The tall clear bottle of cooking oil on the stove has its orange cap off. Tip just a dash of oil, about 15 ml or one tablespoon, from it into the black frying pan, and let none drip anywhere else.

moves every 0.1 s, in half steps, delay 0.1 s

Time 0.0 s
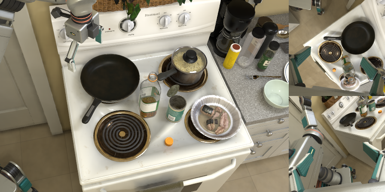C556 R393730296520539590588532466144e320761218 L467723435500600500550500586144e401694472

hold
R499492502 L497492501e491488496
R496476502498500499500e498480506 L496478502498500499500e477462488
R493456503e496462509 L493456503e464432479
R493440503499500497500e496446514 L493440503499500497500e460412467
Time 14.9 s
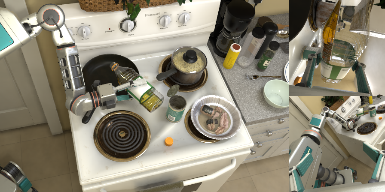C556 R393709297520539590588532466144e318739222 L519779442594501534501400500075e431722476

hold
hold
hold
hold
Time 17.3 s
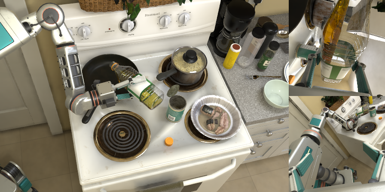C556 R393709297520539590588532466144e318739222 L519776442594497534495400505075e430723478

hold
hold
hold
hold
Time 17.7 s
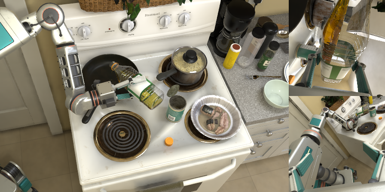C556 R393709297520539590588532466144e318739222 L519776442594497534495400505075e430723478

hold
hold
hold
hold
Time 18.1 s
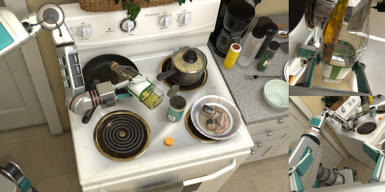C556 R393709297520539590588532466144e318739222 L519776442594497534495400505075e430723478

hold
hold
hold
hold
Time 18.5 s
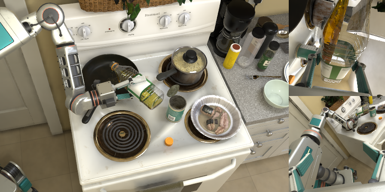C556 R393709297520539590588532466144e318739222 L519776442594497534495400505075e430723478

hold
hold
hold
hold
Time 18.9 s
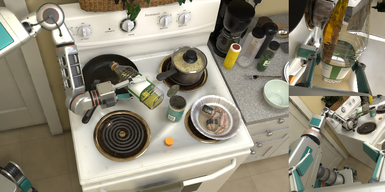C556 R393709297520539590588532466144e318739222 L519776442594497534495400505075e430723478

hold
hold
hold
hold
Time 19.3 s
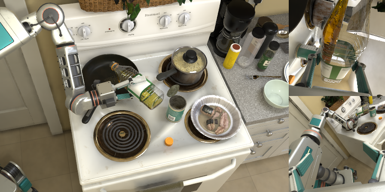C556 R393709297520539590588532466144e318739222 L519776442594497534495400505075e430723478

hold
hold
hold
hold
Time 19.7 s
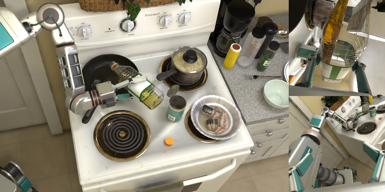C556 R393709297520539590588532466144e318739222 L519776442594497534495400505075e430723478

hold
hold
hold
hold
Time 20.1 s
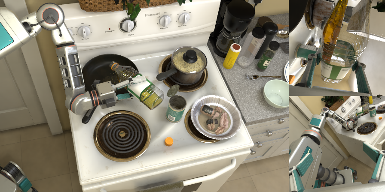C556 R393709297520539590588532466144e318739222 L519776442594497534495400505075e430723478

hold
hold
L500500500
L501508498504500505500
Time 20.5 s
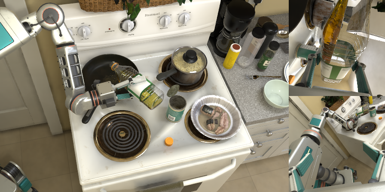C556 R393709297520539590588532466144e318739222 L519776442594497534495400505075e430723478

L501516498508500510500
L502524497514500516500
L501526498517500518500e506486483
L501526498522500521500e508480477
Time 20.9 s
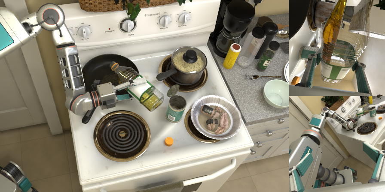C556 R393709297520539590588532466144e318739222 L519779442594501534502400498075e431721476

L500524500523500524500
L501516498526502522500
L506504499529506521500
L508498498532510521500
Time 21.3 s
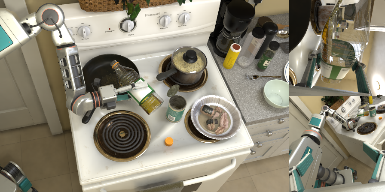C556 R393709297520539590588532466144e318740222 L519783442594508534515403483075e432717473

L512492496534512522500
L512492496535514523500
L512492496536514521500
L512492496538514522500
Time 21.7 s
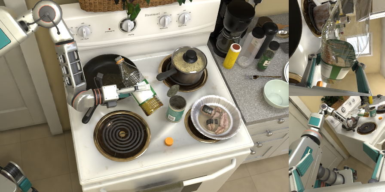C556 R393709296520539590588532466144e318740222 L521782441595514529525411462075e430710471

L512494496538514522500e495452471
L512492496538514522500e493448467
L512492496536514521500e493452467
L511492498536512521500e491464480
